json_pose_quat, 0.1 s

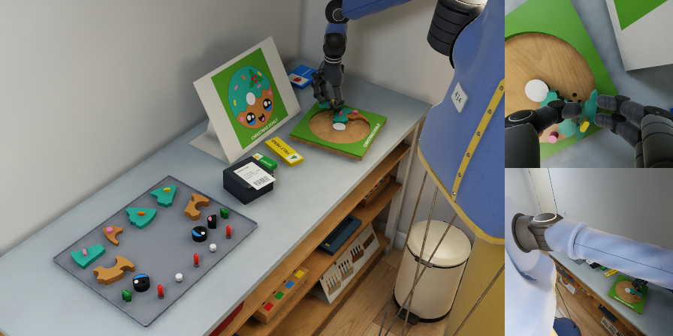R 154 -835 58, 1 -3 -100, 27 -96 3, 20, tips 0 -23 159, 15 20 160, -15 19 160. Camera 851 949 1276, -18 -76 -63, -98 22 1
{"arm": {"position": [0.154, -0.835, 0.058], "rotation": [0.015, 0.991, 0.137, 0.003], "gripper": 0.020, "thumb": [0.000, -0.023, 0.159], "index": [0.015, 0.020, 0.160], "middle": [-0.015, 0.019, 0.160]}}

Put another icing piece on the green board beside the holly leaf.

{"arm": {"position": [0.153, -0.835, 0.053], "rotation": [0.015, 0.990, 0.137, 0.004], "gripper": 0.005, "thumb": [0.000, -0.013, 0.153], "index": [0.015, 0.013, 0.157], "middle": [-0.015, 0.012, 0.157]}}
